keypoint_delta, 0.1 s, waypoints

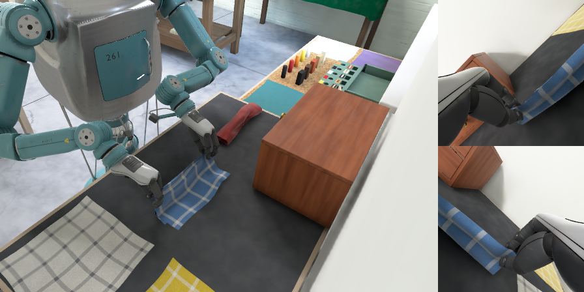R -118 630 486, 32 93 -20, 78 -38 -50, 0, tips 14 35 125, 21 49 125, 4 49 125. L 7 630 662, 29 93 -24, -72 38 58, 0, tips 14 -35 125, 21 -48 125, 4 -48 125. Base. Camera 687, 4 67 74, 100 -6 0

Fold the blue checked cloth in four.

R483515514506496495505495495t502515495i500491496m501498499 L482516514508496495507495495t502483494i499510496m500504498 B500500500
